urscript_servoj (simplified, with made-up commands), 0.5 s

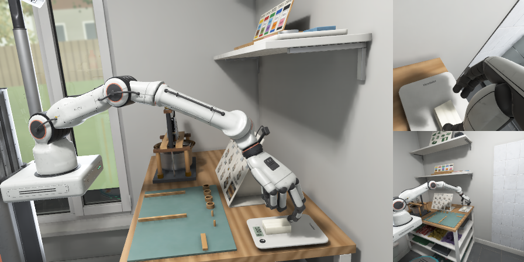R joints 20 64 49 -28 43 37, 859 -297 97, 7 18 -98, 59 -80 -11, 68, tips 21 22 176, 34 111 178, 9 111 178, -14 57 94, -30 56 84. Torso joints 586. Base. Camera 589 -1141 554, 3 98 -21, 100 -5 -8
servoj([0.3499, 1.1219, 0.8630, -0.4843, 0.7471, 0.6389])
rq_move(127)
set_thumb([0.021, 0.022, 0.176])
set_index([0.034, 0.111, 0.178])
set_middle([0.009, 0.111, 0.178])
set_ring([-0.014, 0.057, 0.094])
set_little([-0.030, 0.056, 0.084])
set_torso([0.586])
set_base([0.000, 0.000, 0.0000])

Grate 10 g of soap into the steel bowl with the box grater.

servoj([0.2838, 1.1019, 0.9162, -0.8192, 0.8597, 1.2004])
rq_move(128)
set_thumb([0.022, 0.022, 0.177])
set_index([0.033, 0.111, 0.178])
set_little([-0.030, 0.056, 0.085])
set_base([0.000, 0.000, 0.0001])
